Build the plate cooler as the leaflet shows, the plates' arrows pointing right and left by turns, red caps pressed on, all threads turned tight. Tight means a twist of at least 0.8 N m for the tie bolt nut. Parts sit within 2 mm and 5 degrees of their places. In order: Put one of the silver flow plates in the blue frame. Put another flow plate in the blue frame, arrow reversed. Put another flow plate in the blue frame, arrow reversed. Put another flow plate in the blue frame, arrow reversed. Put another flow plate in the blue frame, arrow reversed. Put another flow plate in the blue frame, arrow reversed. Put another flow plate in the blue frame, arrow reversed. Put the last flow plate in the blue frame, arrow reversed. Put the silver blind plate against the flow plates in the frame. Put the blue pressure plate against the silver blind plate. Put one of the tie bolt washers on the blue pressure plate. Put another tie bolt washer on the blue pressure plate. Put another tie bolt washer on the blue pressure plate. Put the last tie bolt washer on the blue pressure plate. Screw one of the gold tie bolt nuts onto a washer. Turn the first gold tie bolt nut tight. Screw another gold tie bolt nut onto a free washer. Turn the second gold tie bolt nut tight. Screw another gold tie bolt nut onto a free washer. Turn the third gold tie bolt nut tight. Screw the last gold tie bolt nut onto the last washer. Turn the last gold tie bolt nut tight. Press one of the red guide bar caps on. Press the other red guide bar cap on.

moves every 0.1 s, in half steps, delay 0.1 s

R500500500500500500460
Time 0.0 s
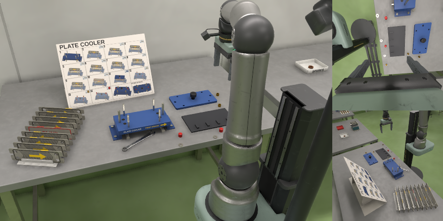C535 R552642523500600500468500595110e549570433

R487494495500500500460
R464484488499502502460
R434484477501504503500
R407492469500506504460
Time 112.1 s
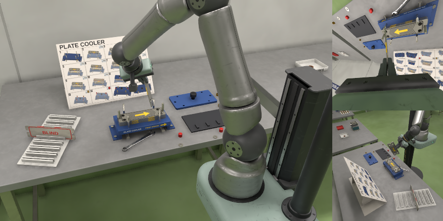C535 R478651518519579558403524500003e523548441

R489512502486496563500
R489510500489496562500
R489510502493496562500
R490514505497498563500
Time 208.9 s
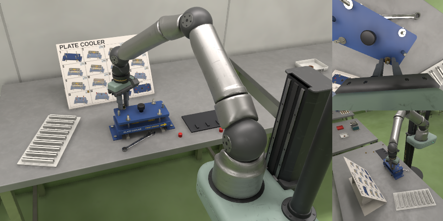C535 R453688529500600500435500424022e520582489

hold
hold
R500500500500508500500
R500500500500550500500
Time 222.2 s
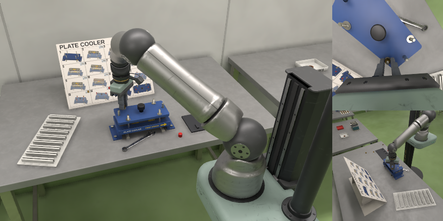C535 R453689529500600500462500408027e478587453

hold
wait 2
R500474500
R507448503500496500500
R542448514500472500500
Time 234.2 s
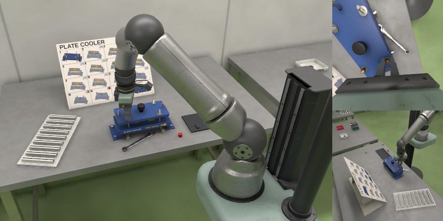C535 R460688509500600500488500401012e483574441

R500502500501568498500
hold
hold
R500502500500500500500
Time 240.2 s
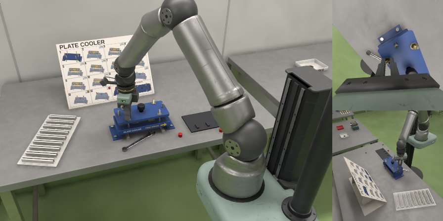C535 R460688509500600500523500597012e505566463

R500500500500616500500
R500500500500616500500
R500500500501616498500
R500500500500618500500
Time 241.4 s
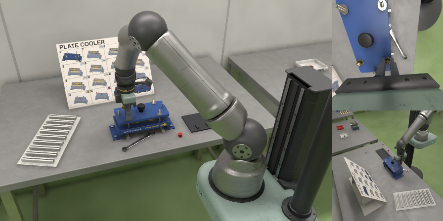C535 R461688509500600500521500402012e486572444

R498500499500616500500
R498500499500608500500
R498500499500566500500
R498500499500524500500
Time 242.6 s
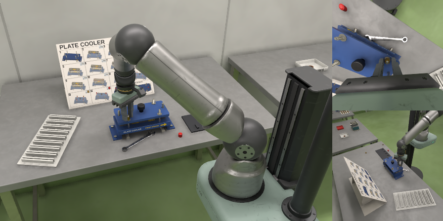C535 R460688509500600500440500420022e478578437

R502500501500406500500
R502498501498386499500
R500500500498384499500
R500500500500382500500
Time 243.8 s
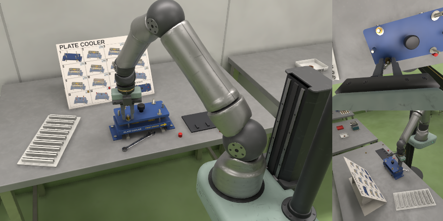C535 R460688509500600500596500528022e497567454

R500500500498384499500
R500498500499384502500
R500500500499382502500
R500500500500384500500
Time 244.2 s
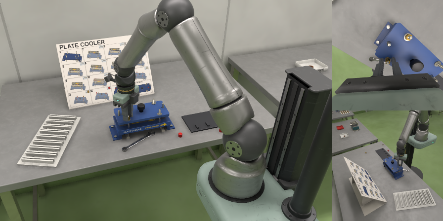C535 R460688509500600500537500593022e503566460

R500500500500384500500
R500500500500384500500
R500500500500384500500
R500500500500384500500
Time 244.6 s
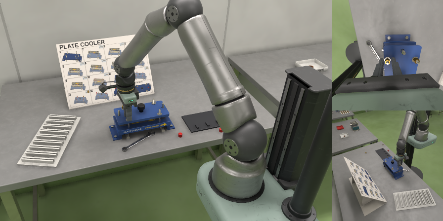C535 R460688509500600500451500587022e509566466

R500500500500384500500
R500500500498384499500e533510536
R500502500498384499500
R500502500499384502500
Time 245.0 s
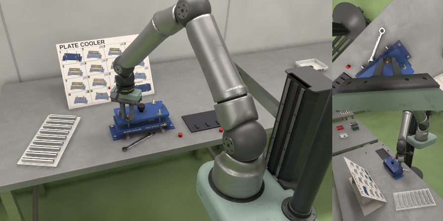C535 R460688509501600500401501516022e516568473

R500500500499382502500
R500500500500384500500
R500500500500392500500
R501500498500434500500
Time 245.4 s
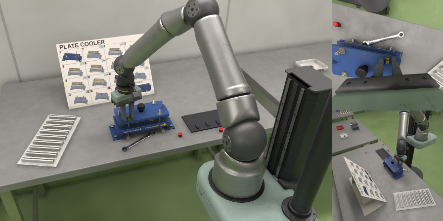C535 R460688509500600500425500433022e523571480

R500500500500478500500
hold
hold
R500500500499500502478
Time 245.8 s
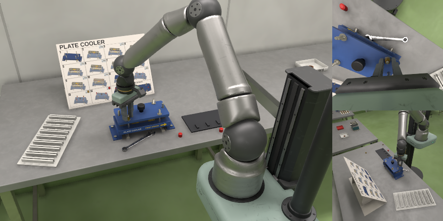C535 R460688509500600500440500420022e525572482

hold
hold
hold
R500500500500508500500
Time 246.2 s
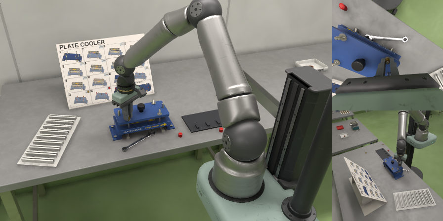C535 R460688509500600500440500420012e525572482

R500500500500550500500
R500500500500594500500
R501500498501614498500
R501500498501616498500
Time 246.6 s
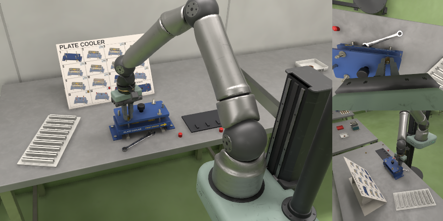C535 R460688509500600500410500457012e522570479

R501500498500616500500
R501500498500616500500
R499500497498618499500
R499500497498618499500
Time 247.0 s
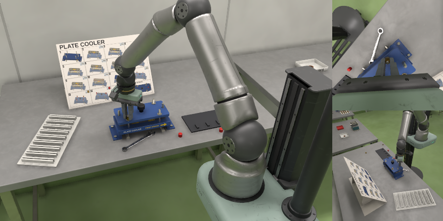C535 R461688509500600500410500544012e516567472

R498500499501616498500
R498500499501616498500
R498500499500616500500
R498500499500616500500
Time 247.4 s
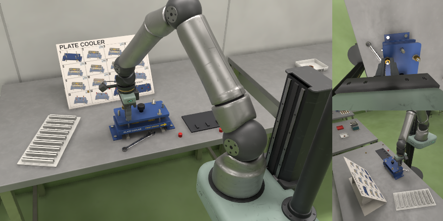C535 R461688509500600500479500598012e509566466

R498500499500616500500
R498500499500616500500
R498500499500616500500
R498500499500616500500
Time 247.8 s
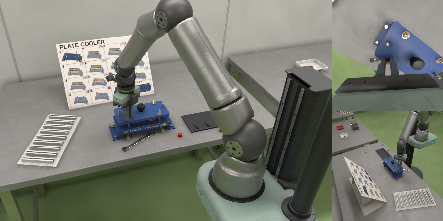C535 R461688509500600500563500578012e502566459

R498500499500616500500e474506477
R498500499500618500500
R499500502500618500500
R500500500500616500500
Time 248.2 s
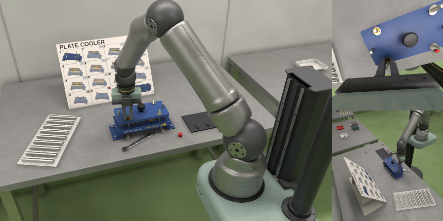C535 R460688509500600500600500499012e496567454

R500500500500616500500
R500500500501616498500
R500500500501616498500
R500500500500616500500
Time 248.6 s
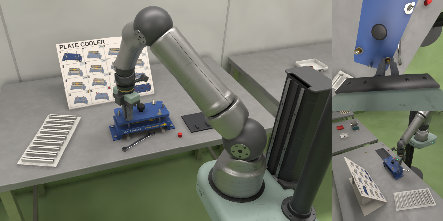C535 R460688509500600500562500421012e489570447

R500500500500616500500
R500500500501616498500
R500500500501616498500
R500500500500608500500
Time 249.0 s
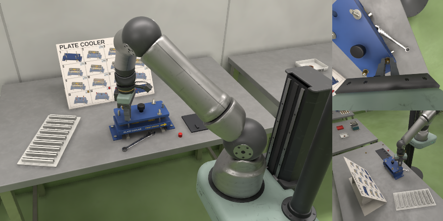C535 R460688509500600500477500403012e482574441

R500500500500566500500
R500500500501522498500
hold
R501500498500500500500
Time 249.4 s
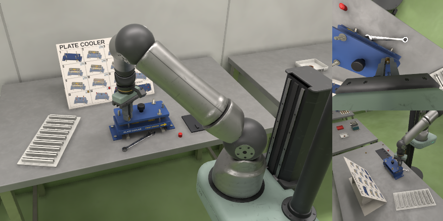C535 R460688509500600500440500420012e478578437

hold
R501500498500500500510
hold
R500500500
hold
R500500500500492500500
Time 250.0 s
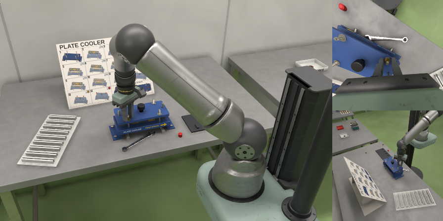C535 R460688509500600500440500420022e478578437

R500500500500450500500
R500500500498406499500
R502500501498386499500
R500500500500384500500
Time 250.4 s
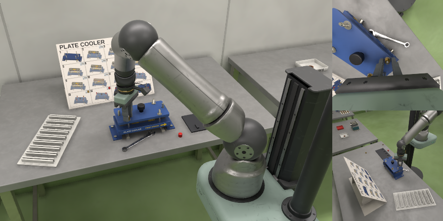C535 R460688509500600500473500404022e481575440

R500500500500384500500
R500500500499384502500
R500500500499384502500
R500500500500382500500
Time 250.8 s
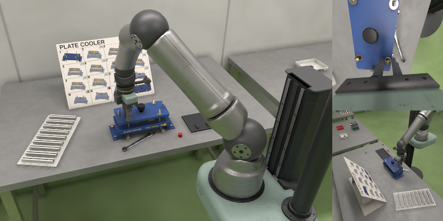C535 R460688509500600500558500419022e488571446

R500500500500382500500
R500500500500384500500
R502500501500384500500
R500500500498384499500
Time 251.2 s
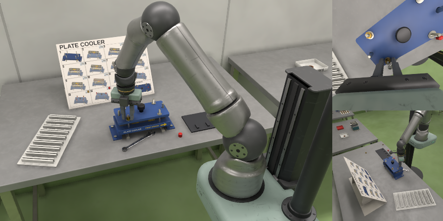C535 R460688509500600500600500495022e494568452

R500500500498384499500
R500500500500384500500
R500500500499384502500e536496533
R500500500499384502500
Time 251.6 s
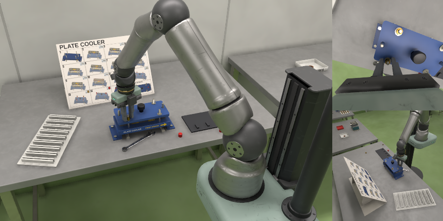C535 R460688509500600500566500575022e501566458

R502498501500384500500
R501500498500384500500
R500500500500384500500
R500500500500384500500
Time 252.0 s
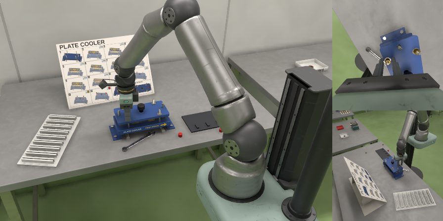C535 R460688509500600500482500598022e508566465

R500500500500384500500
R500500500500384500500
R500500500500384500500
R500502500498382499500
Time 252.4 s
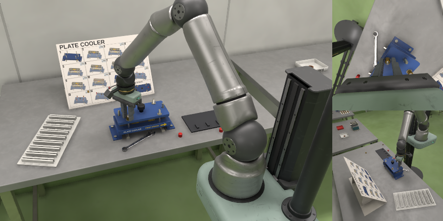C535 R460688509500600500412500548022e514567471

R500502500498384499500
R500500500499384502500
R501500498499384502500
R500500500499392502500
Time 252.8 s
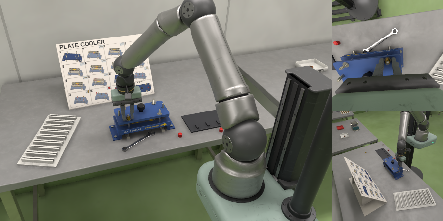C535 R460688509500600500408500461022e521570478

R499500502500434500500
R500500500500478500500
hold
hold
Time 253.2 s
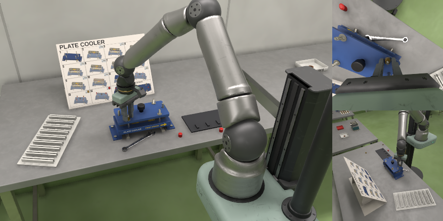C535 R460688509500600500440500420022e524572482

R500500500500500500478
hold
hold
hold
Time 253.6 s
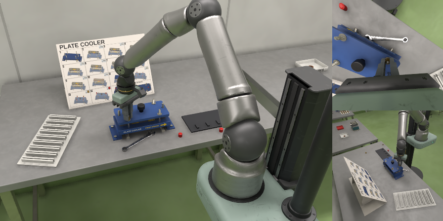C535 R460688509500600500440500420012e525572482

R500500500500510500500
R500500500500550500500
R500500500500594500500e479488481
R500500500501614498500
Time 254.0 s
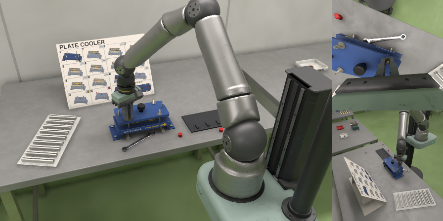C535 R460688509500600500421500439012e523571481

R500500500501610498500
R500500500500582500500
R500500500500554500500
R498500499500542500500
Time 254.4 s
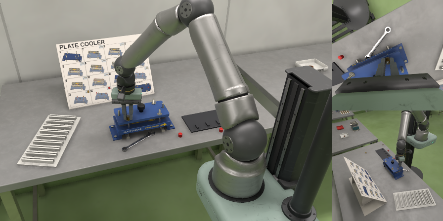C535 R460688509500600500400500506012e518568475

R498500499500538500500
R498500499500538500500
R498500499500538500500
R498500499500538500500
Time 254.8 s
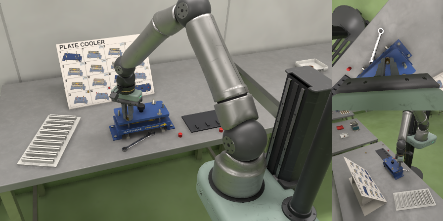C535 R461688509500600500407500536012e516567473

R498500499500538500500
R498500499500538500500
R498500499500538500500
R498500499500536500500
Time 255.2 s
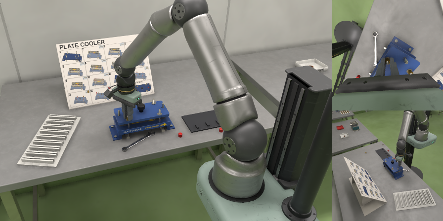C535 R461688509500600500421500562012e513567471

R498500499500542500500
R498500499500572500500
R498500499500602500500
R498500499498612499500
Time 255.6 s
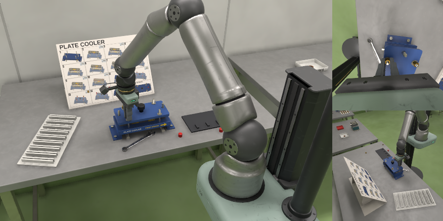C535 R461688509500600500458500591012e510566468

R498500499498616499500
R498500499500616500500
R498500499500612500500
R498500499500584500500
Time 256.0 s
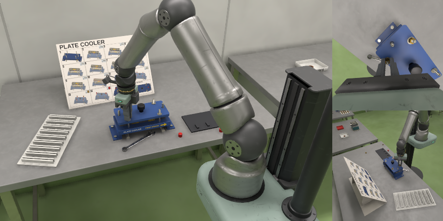C535 R461688509500600500543500590012e504566461

R498500499500554500500
R498500499500540500500
R498500499500538500500
R498500499500538500500
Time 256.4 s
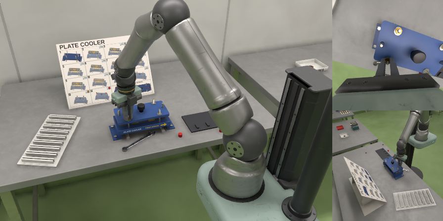C535 R461688509500600500577500564012e500566458

R500500500500544500500
R500500500500570500500
R500500500500594500500
R498500499500580500500
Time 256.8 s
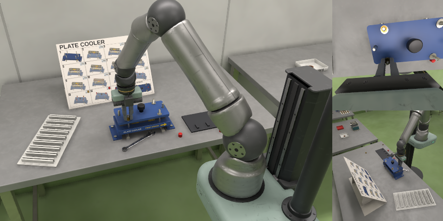C535 R461688509500600500598500522012e497567455

R500500500500554500500
R500500500500542500500
R500500500500538500500
R500500500500538500500e495504496
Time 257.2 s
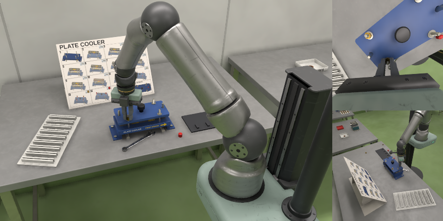C535 R460688509500600500598500479012e493568451

R500500500500544500500
R500500500500570500500
R500500500500600500500
R500500500500614500500
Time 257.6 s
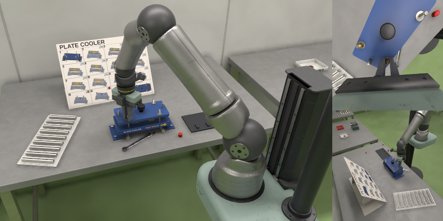C535 R460688509500600500578500437012e491569449

R500500500500616500500
R500500500500616500500
R500500500500616500500
R500500500500616500500
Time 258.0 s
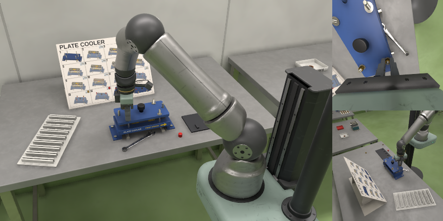C535 R460688509500600500500500400012e484573442

R500500500500612500500
R500500500500496500500
hold
hold
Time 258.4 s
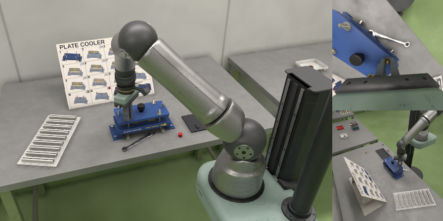C535 R460688509500600500468500405013e480576439

hold
hold
R500500500500500500514
hold
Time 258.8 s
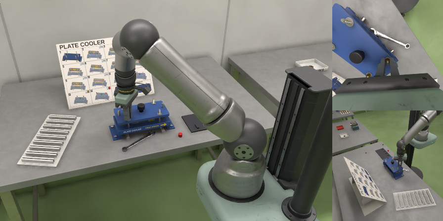C535 R460688509500600500469500405013e481576439

hold
hold
R500474500
R507448505500496500500
R538448530500476500500
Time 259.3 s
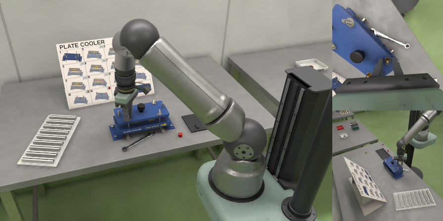C535 R460686509500600500469500405027e481574439

R568464556500454500500
R588480572500444500500
R592490574500440500500
R593498576500438500500
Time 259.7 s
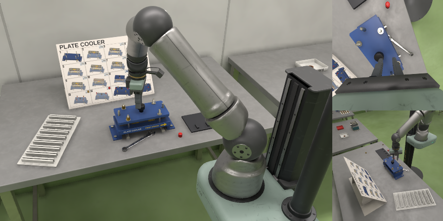C535 R474678519500600500498500400027e490569446

R595504577500438500500
R593506576500440500500
R592508574500440500500
R592510574500438500500
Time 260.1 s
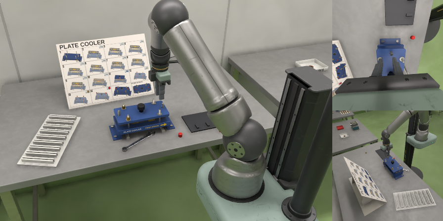C535 R494678536500600500544500410027e501569462

R593512576500438500500
R593514576500438500500
R592516574502438501500
R592516574502440501500
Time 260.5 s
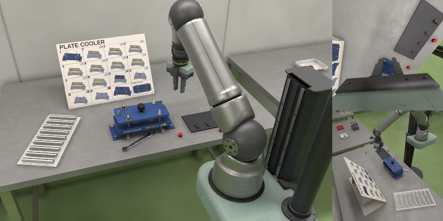C535 R515681553500600499580500440027e513573477

R591518576500440500500
R589522575500440500500
R590526573502440501500
R591528571502440501500
